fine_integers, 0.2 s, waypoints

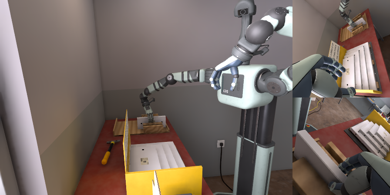R 394 -543 82, -20 -7 -98, 16 98 -11, 21, tips 13 21 104, 18 54 106, 4 55 105, -11 54 102. L 419 225 460, 1 2 -100, -35 94 2, 36, tips 12 -15 104, 18 -64 105, 3 -64 105, -10 -64 102. Base. Camera 914 690 576, -35 -91 -22, -93 37 -4
39386,-54260,8246,-2578,-29364,1352,2079,1291,2109,10422,1778,5412,10550,368,5484,10510,-1071,5361,10244,41853,22530,46021,-5561,30816,271,3594,1246,-1527,10416,1791,-6402,10497,319,-6359,10483,-1033,-6424,10226,0,0,0

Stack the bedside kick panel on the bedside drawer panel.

39387,-54261,8251,-2579,-29364,1351,1271,1288,2430,10420,1778,4812,10550,368,4984,10510,-1071,4761,10244,41879,22523,46011,-5589,30847,354,3570,1231,-1539,10416,1792,-6385,10495,385,-6387,10465,-1030,-6430,10222,-12,64,2
